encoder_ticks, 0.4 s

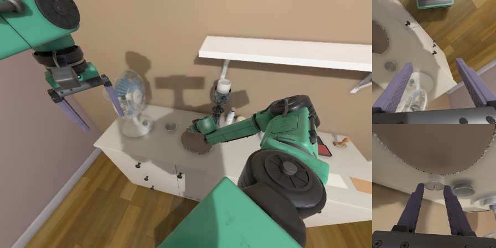R joints 83 85 -131 108 8 -32 98, 479 -410 898, 62 -17 -77, 27 96 0, 36. L joints 125 6 -94 76 124 -98 70, 448 -41 1237, 0 0 -100, 0 100 0, 80. Torso joints 846. Camera 113 -55 1478, 52 -45 -73, -65 -76 0
2995,3013,559,3276,2139,1686,3167,36,3472,2119,973,2908,3460,931,2849,80,846

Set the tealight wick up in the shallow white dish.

2967,2839,670,3172,2318,1633,3082,32,3473,2118,974,2907,3460,929,2849,80,845
